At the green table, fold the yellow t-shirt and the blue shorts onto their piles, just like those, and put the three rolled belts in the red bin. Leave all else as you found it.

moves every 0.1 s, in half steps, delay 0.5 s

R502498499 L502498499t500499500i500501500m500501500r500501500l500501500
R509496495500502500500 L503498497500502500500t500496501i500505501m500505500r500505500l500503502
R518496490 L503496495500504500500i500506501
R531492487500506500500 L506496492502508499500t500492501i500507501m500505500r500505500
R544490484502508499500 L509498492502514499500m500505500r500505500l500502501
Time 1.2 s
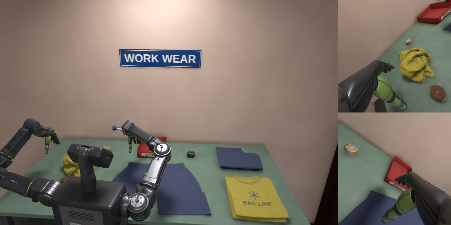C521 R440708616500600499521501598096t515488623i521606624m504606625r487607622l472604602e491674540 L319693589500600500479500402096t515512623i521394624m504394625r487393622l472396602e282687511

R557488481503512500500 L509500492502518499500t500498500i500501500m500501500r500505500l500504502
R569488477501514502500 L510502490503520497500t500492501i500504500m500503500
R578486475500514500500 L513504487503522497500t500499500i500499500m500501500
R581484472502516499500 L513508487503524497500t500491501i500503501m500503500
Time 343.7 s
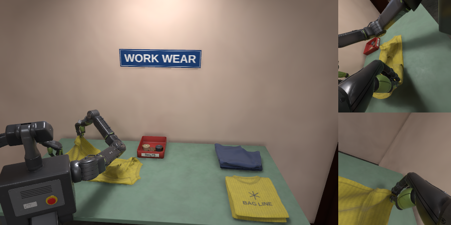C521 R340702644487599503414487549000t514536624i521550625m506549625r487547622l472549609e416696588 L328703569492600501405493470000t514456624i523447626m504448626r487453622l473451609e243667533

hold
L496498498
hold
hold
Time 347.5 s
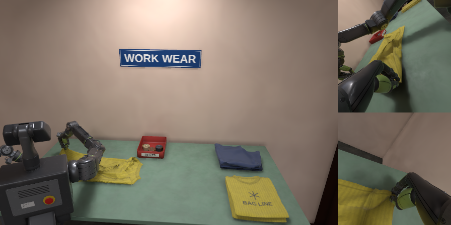C521 R309732648500600500413500549000t514536624i521550625m506549625r487547622l472549609e386700590 L295731569511599498410509458000t514456624i523447626m504448626r487453622l473451609e221690504

R493514501 L494512499
L497504500
hold
hold
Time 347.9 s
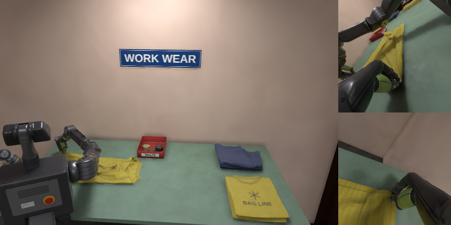C521 R303741650500600500413500549000t514536624i521550625m506549625r487547622l472549609e379702588 L290739570513599498410511457000t514456624i523447626m504448626r487453622l473451609e220695500

hold
hold
R500498497
L504498499
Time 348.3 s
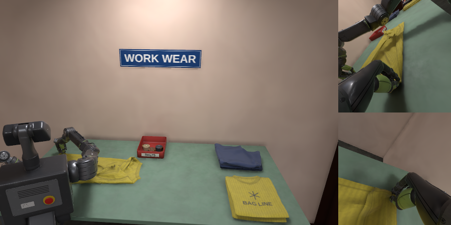C521 R302743650500600500413500549000t514536624i521550625m506549625r487547622l472549609e377702587 L289741570513599498411511457000t514456624i523447626m504447626r487453622l473451609e220696500

L506498501
hold
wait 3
L501492502
L501484504501500504500
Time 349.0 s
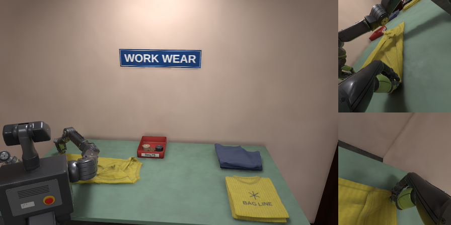C521 R302743650500600500413500549000t514536624i521550625m506549625r487547622l472549609e377702587 L289741570513599498410511457000t514456624i523447626m504447626r487453622l473451609e220696500

L502476509501500507500
L503472513503500510500
L504468520503500513500
L505466525501500514500
L506468529499500511500
L504472530498500507500e515478534
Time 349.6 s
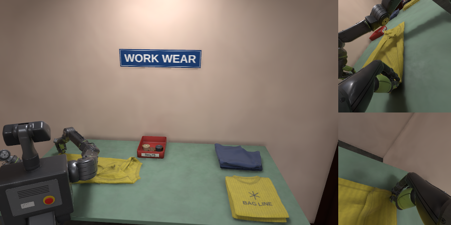C521 R302743650500600500413500549000t514536624i521550625m506549625r487547622l472549609e377703587 L289739571512599498410510457000t514456624i523447626m504447626r487453622l473451609e220695501

L505472535e518478537
L503474539498500501500m501511494
L505480540496500501500
L507480543496500501500
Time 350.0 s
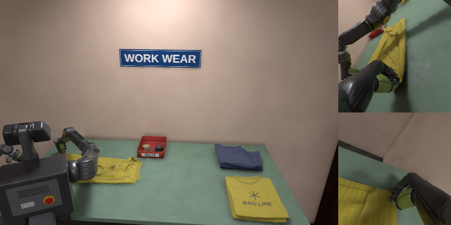C521 R302743650500600500413500549000t514536624i521550625m506549625r487547622l472549609e377702587 L289732577502600499410501457000t514456624i523447626m504447627r487453622l473451609e223690508

L507488543496498501500
L504494543496496501500
L504500543496496501500
L506506545497494503500
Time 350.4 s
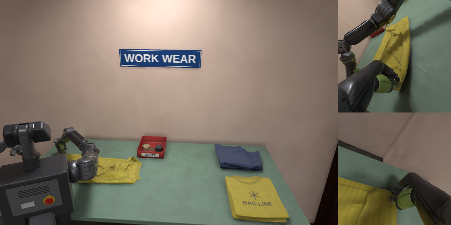C521 R302743650500600500413500549000t514536624i521550625m506549625r487547622l472549609e377703588 L290727585501600497410499457000t514456624i523447626m504447626r487453622l473451609e227686516

L507510543495492504500
L506514542494492502500
L505516537496492501500
L504520533496492501500
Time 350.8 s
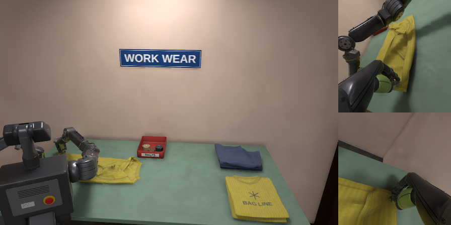C521 R302743650500600500413500549000t514536624i521550625m506549625r487547622l472549609e377703588 L291726595500600493411497455000t514456624i523447626m504447626r487453622l473451609e233686525

L504524530497490503500
L504530527495490504500
L505530522497492503500
L503526516497494503500e521502516
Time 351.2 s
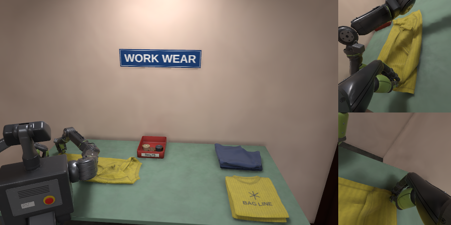C521 R302743650500600500413500549000t514536624i521550625m506549625r487547622l472549609e377703588 L292729604499599488413494451000t514456624i523447626m503447626r487453622l473451609e240686532

L500520510498494501500
L502512506498496501500
L501506502
L502500499
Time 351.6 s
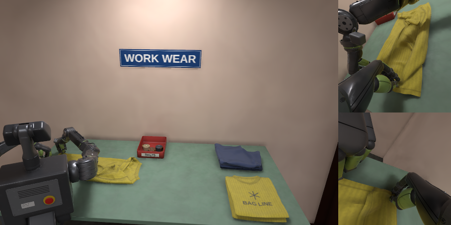C521 R302743650500600500413500549000t514536624i521550625m506549625r487547622l472549609e377703588 L293736610499599484417490445000t514456624i523447626m503447627r487453622l473451609e246688536

hold
hold
hold
L500498497
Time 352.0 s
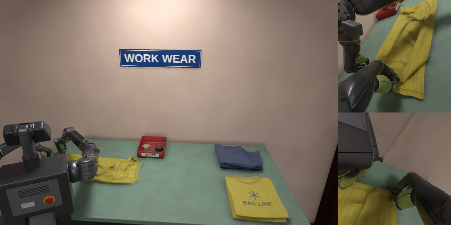C521 R302743650500600500413500549000t514536624i521550625m506549625r487547622l472549609e377703588 L293739612498598483418488443000t514456624i523447626m503447627r487453622l473451609e248688538

hold
L499498496
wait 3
Lt505474487i497515493m501508495r500497500l499498500
Lt503493495i498501498m501497498r499490501l498490501
Lt502515500i499489500m500485499r499480501l499478501
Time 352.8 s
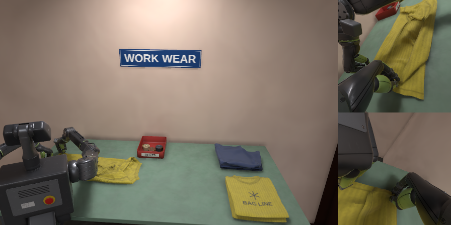C521 R302743650500600500413500549000t514536624i521550625m506549625r487547622l472549609e377703588 L293740611498598483418488443000t514456624i523447626m503447627r487453622l473451609e247688538

Lt501522501i499481501r499479500l500479500
Lt501526502i498483500m500484500r501486499l501488499
Lt500515501m500491500r501492499l501493499
Lt500505500i499497499m500495500r501496499
Lm500499500
Lt500499500
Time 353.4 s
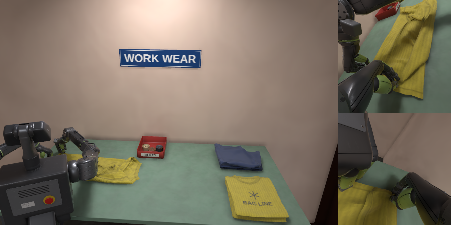C521 R302743650500600500413500549000t514536624i521550625m506549625r487547622l472549609e377703588 L293740611498598483418488443000t514457623i522444625m504442625r487444623l471441610e247688538

hold
hold
hold
hold
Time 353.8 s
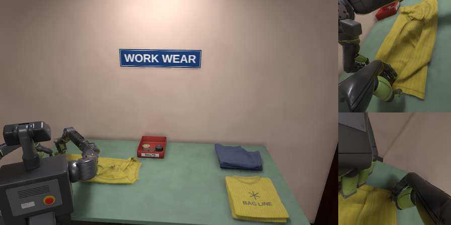C521 R302743650500600500413500549000t514536624i521550625m506549625r487547622l472549609e377703588 L293740611498598483418488443037t515480625i521428625m504427625r487428621l472426609e247688538

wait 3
L500494500502500499500
L501492502
L500488503504502499500
L501484504506506498500
L501480502506506498500
L502480496504508499500
L499478493506510501500
L500478490504510499500
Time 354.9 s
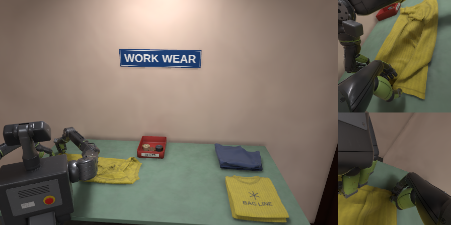C521 R302743650500600500413500549000t514536624i521550625m506549625r487547622l472549609e377703588 L293739612499599483418489443037t515479625i521428625m504427625r487427621l472425609e247688538

L500478490506510498500
L500480487506510498500
L500486487504510499500
L500492487504510499500
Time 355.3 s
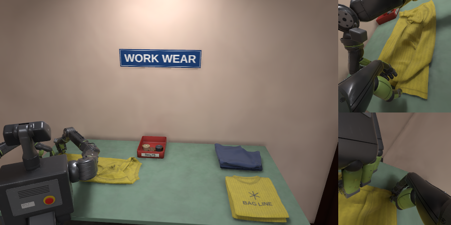C521 R302743650500600500413500549000t514536624i521550625m506549625r487547622l472549609e377703588 L293735612499599488415493448037t515479625i521428625m504427625r487427621l472425609e247687537

L501494486504510499500
L500496482503510497500
L499498480503510497500
L499500480504510499500
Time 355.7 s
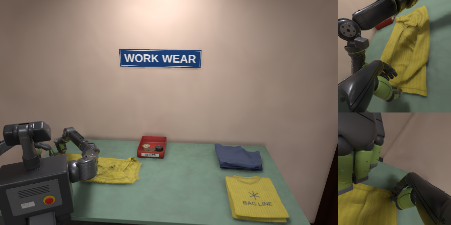C521 R302743650500600500413500549000t514536624i521550625m506549625r487547622l472549609e377703588 L292731611499600492411496454037t515479625i521428625m504427625r487427621l472425609e245687536

L499502477504512499500
L500504474503512500500
L501504476503510500500
L499504477504508499500
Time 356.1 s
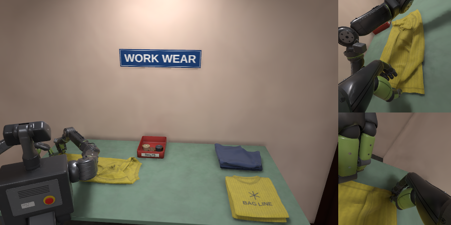C521 R302743650500600500413500549000t514536624i521550625m506549625r487547622l472549609e377703588 L292730608500600495408498460037t515479625i521428625m504427625r487427621l472425609e242688534

L499504480503506500500
L500502484502506499500
L500502490
L501500494
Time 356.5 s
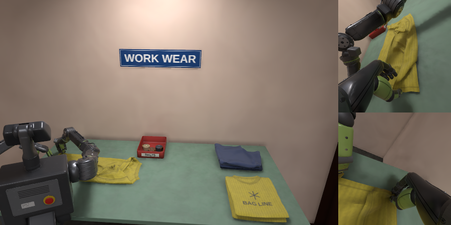C521 R302743650500600500413500549000t514536624i521550625m506549625r487547622l472549609e377703588 L292731604500600498405499467037t515479625i521428625m504427625r487427621l472425609e240689531

hold
hold
hold
L502512493501498502500e497502497
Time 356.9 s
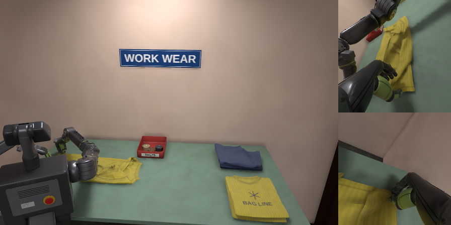C521 R302743650500600500413500549000t514536624i521550625m506549625r487547622l472549609e377703588 L292732600501600500404501473037t515479625i521428625m504427625r487427621l472425609e237691529

L504528489501496502500e494506492
L504536486500494500500
L503536485500494500500
L504532483501494502500
L504530486500494503500
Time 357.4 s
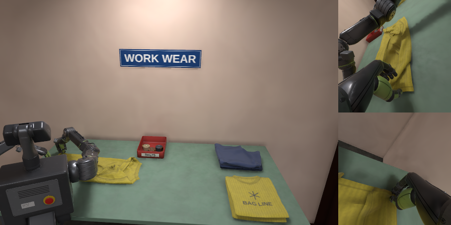C521 R302743650500600500413500549000t514536624i521550625m506549625r487547622l472549609e377703588 L292732600501600500404501473037t515479625i521428625m504427625r487427621l472425609e237691529

L502518490
hold
hold
hold
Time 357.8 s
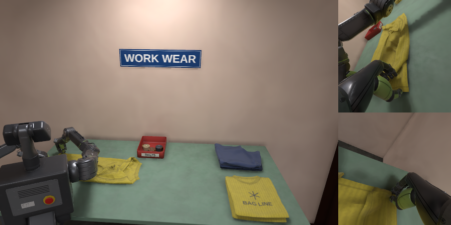C521 R302743650500600500413500549000t514536624i521550625m506549625r487547622l472549609e377703587 L293740597500600500405500469037t515479625i521428625m504427625r487427621l472425609e235694525

hold
hold
L503498500
hold
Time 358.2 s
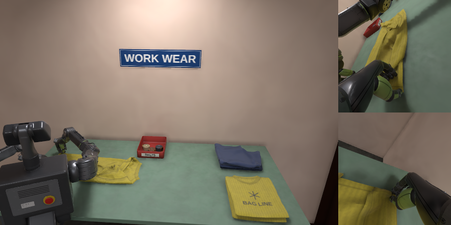C521 R302743650500600500413500549000t514536624i521550625m506549625r487547622l472549609e377703587 L293744595499600500406499467037t515479625i521428625m504427625r487427621l472425609e234695524

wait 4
L502502499
L502508499
L502510499
L499508498
L499508498500500500500
R502498499
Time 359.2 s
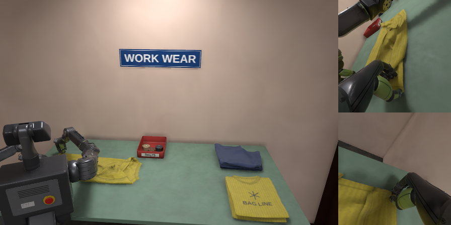C521 R302743650500600500413500549000t514536624i521550625m506549625r487547622l472549609e377703587 L293744596499600500406499467037t515479625i521428625m504427625r487427621l472425609e234695525

L499508498
hold
L500508497t500499500
L500510497i500499501
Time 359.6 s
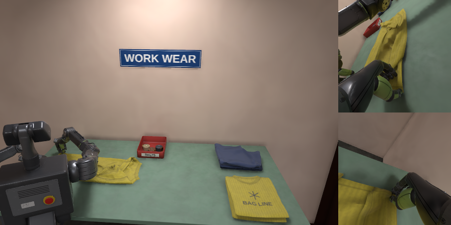C521 R302743650500600500413500549000t514536624i521550625m506549625r487547622l472549609e377703587 L293745596500600501406500467036t515479625i521428625m504428625r487427621l472425609e235696525

Lt500499499
Lt500494500i500504501m500504501r500504500l500505500
Li500505500
Lt500496500i500506500m500504500l500505500
L497510497t500495500i500507500m500505500r500504500l500505500
Lt500495500m500505500r500504501l500505500
Li500506500l500505500
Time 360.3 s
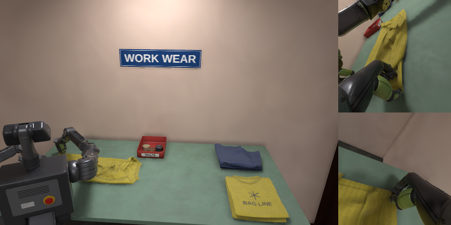C521 R302743650500600500413500549000t514536624i521550625m506549625r487547622l472549609e377702587 L293745596500600501406501467033t515478624i521429626m504429625r487428621l472426609e235696524

Lt500495500i500507500m500505500r500505500l500505500
Lt500495500i500507500m500505500r500506500l500506500
Lt500495499i500507499m500505500r500506500l500505500
Lt500494500i500502499m500505500r500505500l500506500
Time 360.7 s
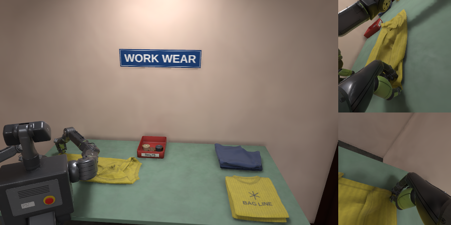C521 R302743650500600500413500549000t514536624i521550625m506549625r487547622l472549609e377702587 L294745596500600501406501467021t515471625i521436626m504435625r487433621l472433609e235696525

L496510495t500494500m500505500r500506500l500506500
Lm500505500r500506500l500506500
Lt500493499m500505500r500506500l500506500
Lt500492499m500499500r500506500l500506500
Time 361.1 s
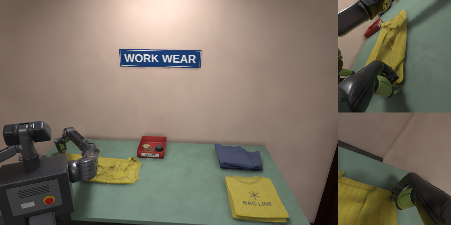C521 R302743650500600500413500549000t514536624i521550625m506549625r487547622l472549609e377702587 L294745596500600501406501467011t515467625i521442626m504440625r487440622l472440609e235696525

Lt500492499m500499500r500506500
Lt501491497i500503499m500503499r500501499l500498500
Lt502480492i499509497m500507498
Lt504470485i499515494m501510496l500497500
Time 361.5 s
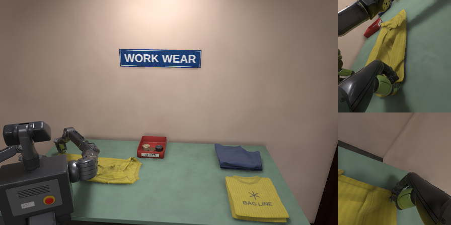C521 R302743650500600500413500549000t514536624i521550625m506549625r487547622l472549609e377702587 L293745596500600501406500467005t515464625i521443625m504444625r487446622l472446609e235696525

Lt504468484i499516493m501509496
hold
L499510496
hold
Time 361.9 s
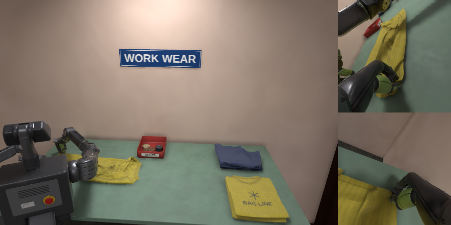C521 R302743650500600500413500549000t515536624i521550625m506549625r487547622l472549609e377702587 L293745596500600501406500467001t515460625i521442625m504445625r487449622l472448610e235696525

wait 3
R507492496 L503502495
R515482496498500501500 L511490494
R522472495500500503500 L519474492498500504500
R529462494501500504500 L529458491499500506500
R536456494501500504500 L534448490501500504500
R540454493499500506500 L536446491501500504500
R540454493e544488506 L539448491499500506500
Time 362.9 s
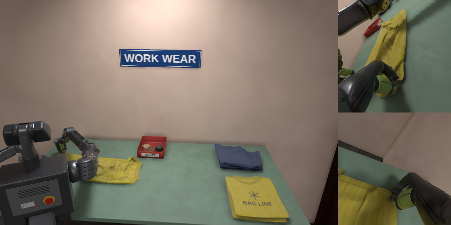C521 R303742650500600500413500549000t515536624i521550625m506549625r487547622l472549609e379703588 L293745596500600500406500467000t515459625i522443625m504445625r487448621l472447610e235696525

R542456491500500503500 L541450490499500506500
R542454491501500504500 L541450490501502504500
R542456491499500506500 L541452490501502504500
R542456491499500506500 L544452490501500504500e521460522
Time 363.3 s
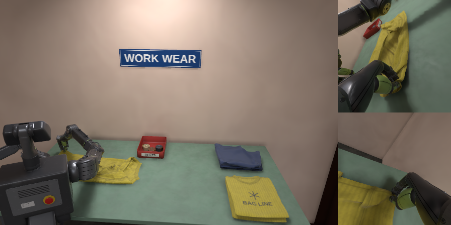C521 R309734649497600501413497549000t515536624i521550625m506549625r487547622l472549609e388703589 L299736594497600500406497467000t515459625i522443625m504445625r487449621l472447610e236691527

R544456490501500504500 L545452489502500506500e522462521
R545454492501500504500 L545454489501500507500e530464524
R545454492499500506500 L546454490
R546458490499498506500 L548458489501502504500
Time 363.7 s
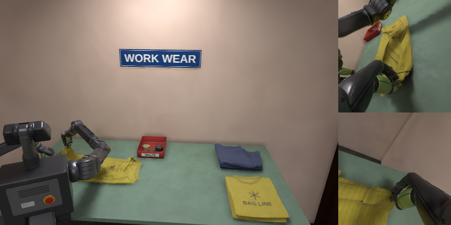C521 R317725648493600501413494550000t515536624i521550625m506549625r487547622l472549609e397701590 L308726593493600500406494467000t515459625i522443625m504445625r487449621l472447610e240684532

R545454489501498504500 L549456488501502504500
R544460490501500504500 L548462489501500504500
R538464492 L542466491501500504500
R531472493500500503500 L532474492
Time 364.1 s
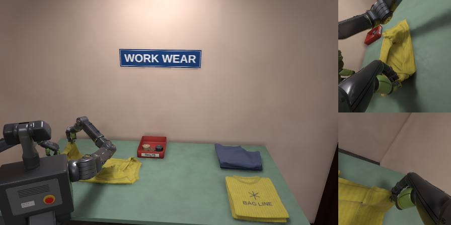C521 R327715646489599501414490550000t515536624i521550625m506549625r487547622l472549609e406700590 L317716591489599501406489467000t515459625i522443625m504445625r487449621l472447610e245676536

R519478495 L522482492501500502500
R509490495 L509490495
hold
hold
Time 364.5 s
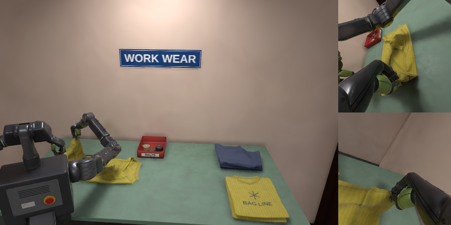C521 R336707645486599502414487549000t515536624i521550625m506549625r487547622l472549609e413698589 L328708589486599501406487468000t515459625i522443625m504445625r487449621l472447610e253670541

L500498497
hold
hold
hold
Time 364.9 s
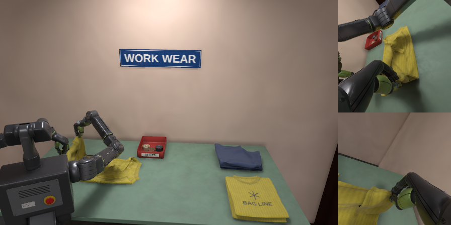C521 R340704644485599502414486549000t515536624i521550625m506549625r487547622l472549609e415697588 L332705589484599502406486468000t515459625i522443625m504445625r487449621l472447610e255668542

hold
hold
B496494500
B490484500
